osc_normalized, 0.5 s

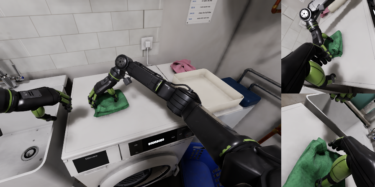R 561 15 875, -1 11 -99, -10 99 11, 96, tips 15 -9 123, 21 106 124, 4 106 125, -13 107 122, -28 105 102. L 449 159 976, 22 -5 -97, -45 88 -15, 35, tips 15 -22 124, 21 -72 125, 4 -71 125, -12 -72 122, -27 -74 109. Base. Head -18 42. Camera 102 -25 1317, 71 -23 -67, -31 -95 0

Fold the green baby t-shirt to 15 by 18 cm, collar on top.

[-0.001, -0.012, 0.158, -0.006, 0.003, -0.014, -1.00, 0.000, -0.018, -0.003, 0.000, 0.000, 0.000, 0.000, 0.000, 0.000, 0.000, 0.000, 0.000, 0.000, 0.000, 0.000, 0.002, 0.000, -0.001, 0.000, 0.000, 0.000, 0.27, 0.000, 0.000, 0.000, 0.000, 0.000, 0.000, 0.000, 0.000, 0.000, 0.000, 0.000, 0.000, 0.000, 0.000, 0.000, 0.000, 0.000, 0.000, 0.000, 0.000]
